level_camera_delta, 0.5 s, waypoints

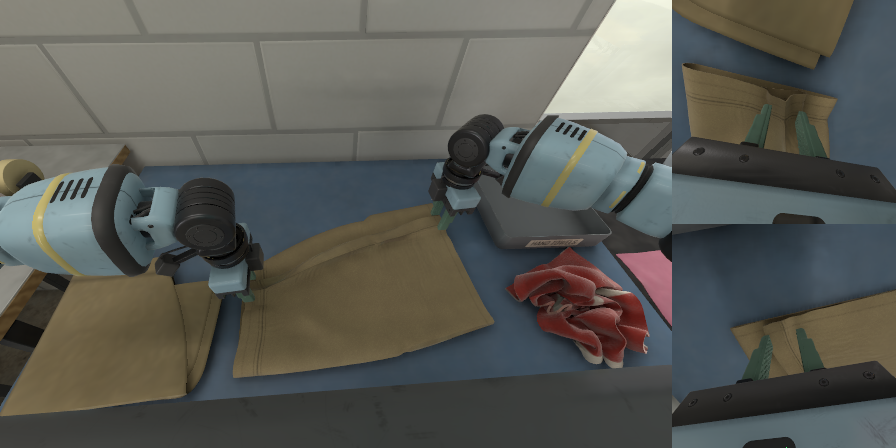R 241 487 401, 0 100 0, 14 0 -99, 34. L -165 475 225, 1 100 0, -14 0 99, 34. Base. Head -4 52. Camera 1331, 0 79 62, 100 0 0

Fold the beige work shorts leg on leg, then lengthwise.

R500526499500500500500 L500523499500500500500 E500499
